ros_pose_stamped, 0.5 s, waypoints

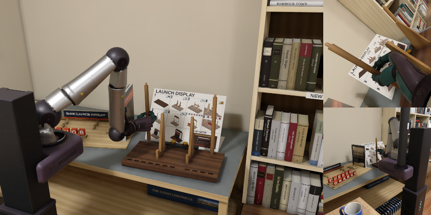R 548 -201 206, 96 28 0, 28 -96 0, 14, tips 15 31 124, 24 60 125, 7 60 125, -10 43 56, -21 39 53. Base. Camera -788 -826 802, 86 35 -36, 38 -93 -1
pose: {position: {x: 0.5483, y: -0.2010, z: 0.2062}, orientation: {x: -0.701, y: -0.103, z: -0.699, w: 0.101}}
gripper: {position: 0.0143}
thumb: {thumb_x: 0.0151, thumb_y: 0.0308, thumb_z: 0.1239}
index: {index_x: 0.0241, index_y: 0.0599, index_z: 0.1252}
middle: {middle_x: 0.0073, middle_y: 0.0603, middle_z: 0.1249}
ring: {ring_x: -0.0099, ring_y: 0.0432, ring_z: 0.0561}
little: {little_x: -0.0209, little_y: 0.0389, little_z: 0.0533}
base: {forward: 0.0000, left: 0.0000, turn_left: 0.000}

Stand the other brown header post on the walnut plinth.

pose: {position: {x: 0.5488, y: -0.2019, z: 0.1985}, orientation: {x: -0.696, y: -0.096, z: -0.703, w: 0.112}}
gripper: {position: 0.0001}
thumb: {thumb_x: 0.0171, thumb_y: 0.0516, thumb_z: 0.1162}
index: {index_x: 0.0216, index_y: 0.0495, index_z: 0.1212}
middle: {middle_x: 0.0061, middle_y: 0.0496, middle_z: 0.1201}
ring: {ring_x: -0.0100, ring_y: 0.0434, ring_z: 0.0557}
little: {little_x: -0.0203, little_y: 0.0389, little_z: 0.0536}
base: {forward: -0.0001, left: 0.0000, turn_left: 0.000}
